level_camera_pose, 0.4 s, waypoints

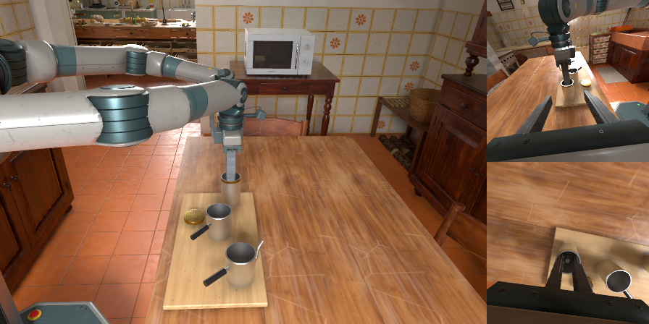R -28 520 844, 0 100 -1, 11 -1 -99, 19. L -43 442 1009, 8 41 -91, -100 0 -9, 80. Base. Camera 614, 1 48 88, 100 -2 0
R493630461500600499511499401019 L489611502508541409400500491080 B500500500

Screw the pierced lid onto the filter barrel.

R490616459500600500512500401019
